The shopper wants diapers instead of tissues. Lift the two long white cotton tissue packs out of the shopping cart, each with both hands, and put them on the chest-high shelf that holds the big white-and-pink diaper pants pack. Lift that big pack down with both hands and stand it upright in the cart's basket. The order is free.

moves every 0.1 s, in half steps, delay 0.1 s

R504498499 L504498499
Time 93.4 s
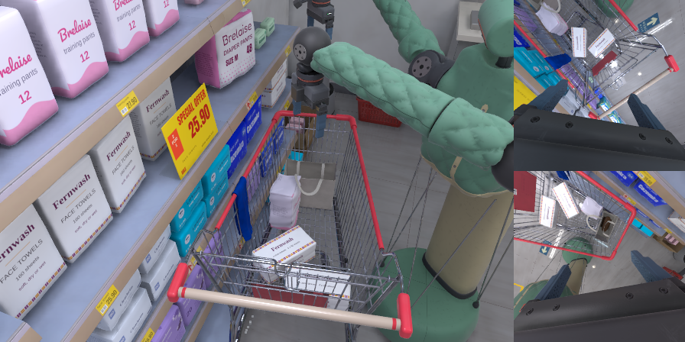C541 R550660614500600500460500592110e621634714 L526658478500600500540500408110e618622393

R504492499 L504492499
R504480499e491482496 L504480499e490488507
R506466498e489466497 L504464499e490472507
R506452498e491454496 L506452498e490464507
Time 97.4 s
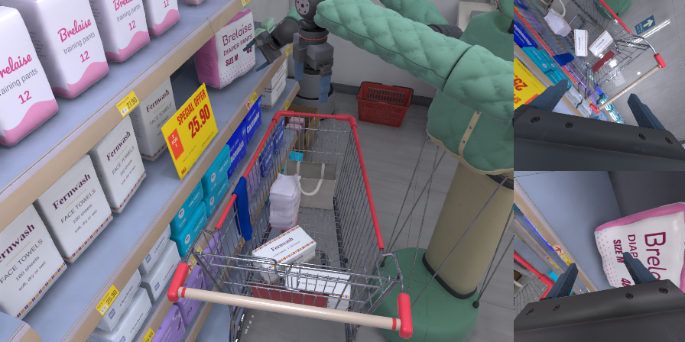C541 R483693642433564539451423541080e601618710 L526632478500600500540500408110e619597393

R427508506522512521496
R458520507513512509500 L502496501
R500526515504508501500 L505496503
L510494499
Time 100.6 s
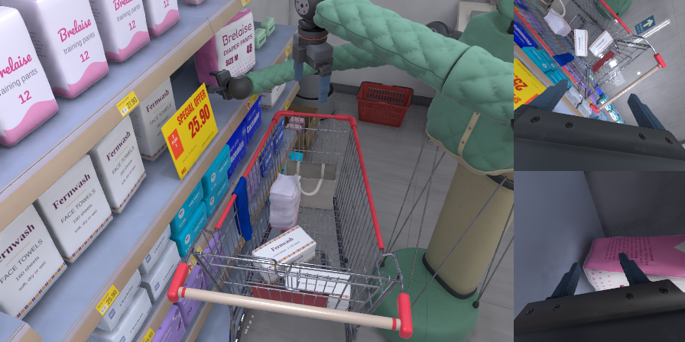C541 R447713640448531579474405520070e568712682 L526632478500600500540500408110e619596393

hold
R506494500
R508492500
hold
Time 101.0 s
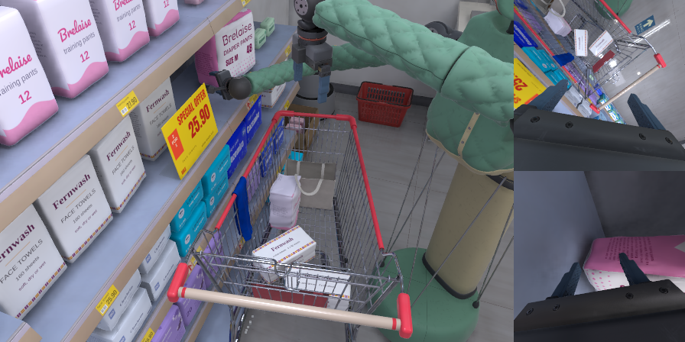C541 R447713640448531579474405520070e568712682 L526632478500600500540500408110e619596393

hold
hold
R496496507
R486498518
R474498534
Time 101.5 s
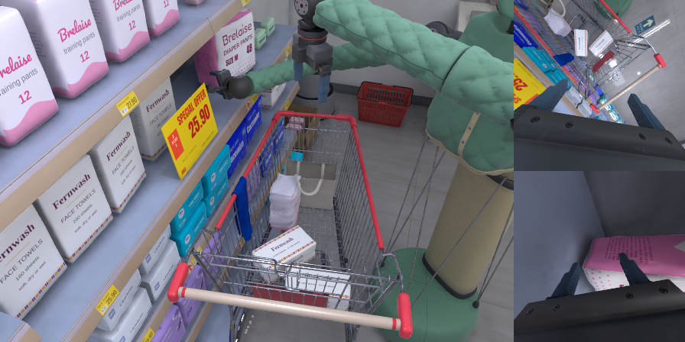C541 R446713641448531579474405520070e568711682 L526632478500600500540500408110e619596393

R465498545500502500500
R460496551
R462496550
R472496549
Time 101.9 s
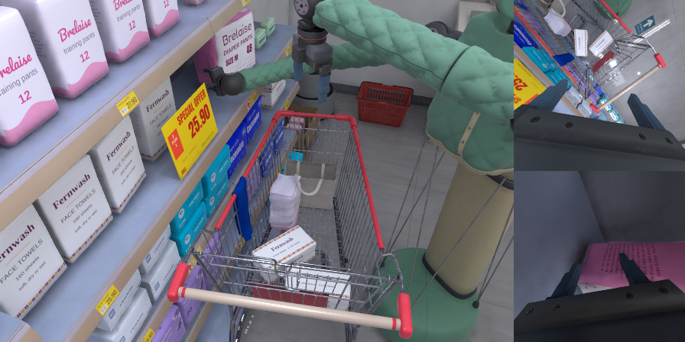C541 R438713651449531580474406520070e568710682 L526632478500600500540500408110e619596393

R489496543
R510496535502500501500
R526496528e511488516
R539496522504500499500
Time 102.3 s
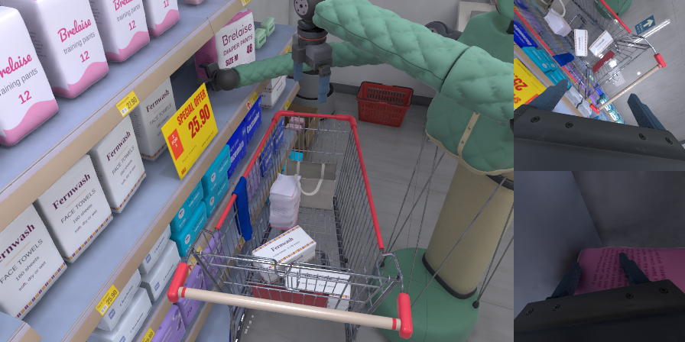C541 R436714659448530580475405519070e571706687 L526632478500600500540500408110e619596393

R548496516505498496500
R555498512507498494500
R561498510507498494500
R564496513509498495500
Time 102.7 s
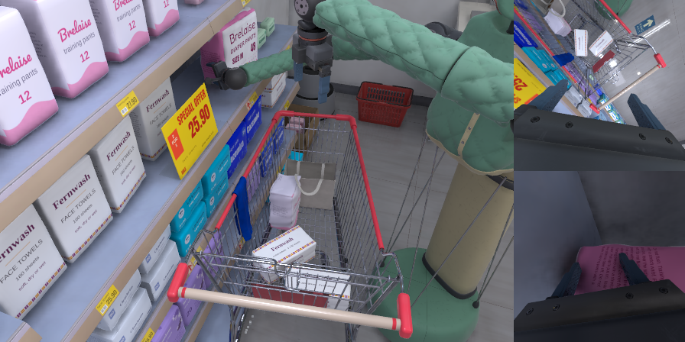C541 R445713662447529580472405515070e578700696 L526632478500600500540500408110e619596393

R564496515510498497500
R563498518509498495500
R562498520509498495500
R561496525510498497500
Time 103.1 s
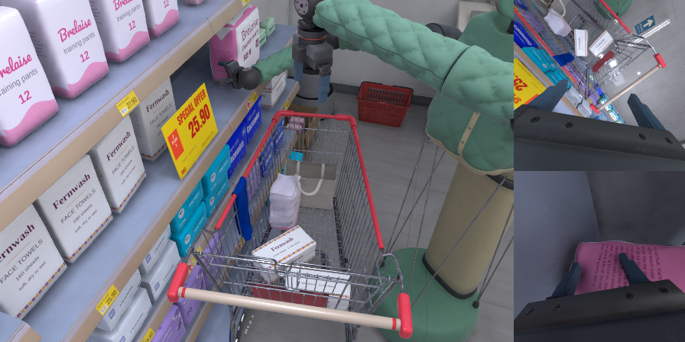C541 R458714665445525580469405508070e585688705 L526632478500600500540500408110e619596393

R557496528510500499500
R554496531510500499500
R551498527510498497500
R546496516508498498500
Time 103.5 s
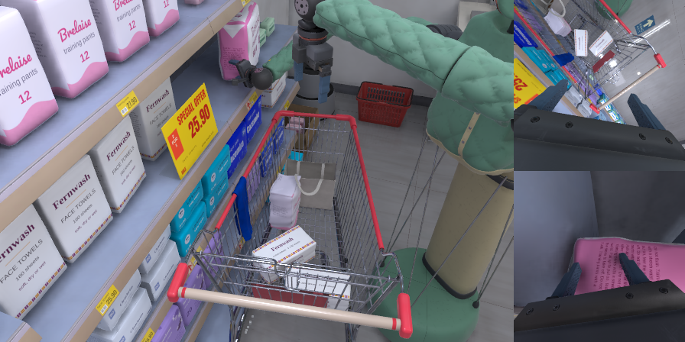C541 R469714670444519580468405500070e591670711 L526632478500600500540500408110e618596393

R539496499506500500500
R533498476
R525496462
R517496464
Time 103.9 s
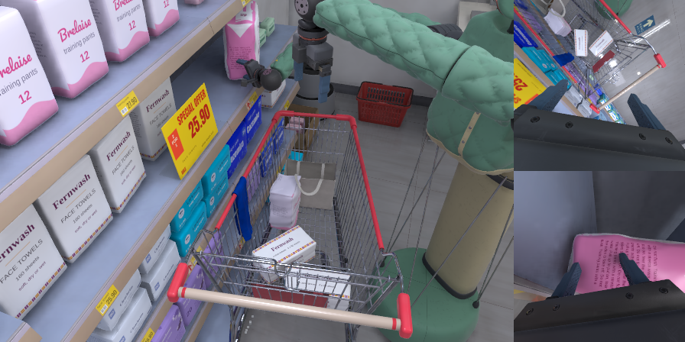C541 R476714668443517580468405497070e591669711 L526632478500600500540500408110e618597393

R513496473
R509496487
hold
hold
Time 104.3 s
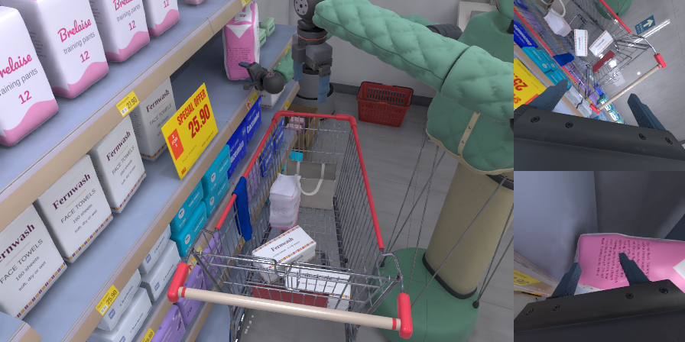C541 R478714663443517581468405497070e590673711 L526632478500600500540500408110e618597393

hold
hold
hold
R504496499
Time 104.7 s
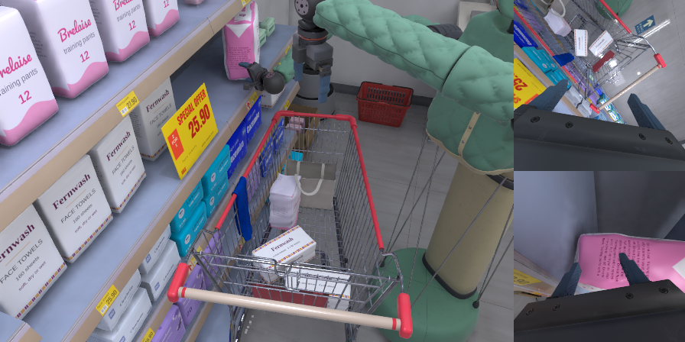C541 R478714663443517581468405497070e590673711 L526632478500600500540500408110e619597393

hold
hold
hold
hold
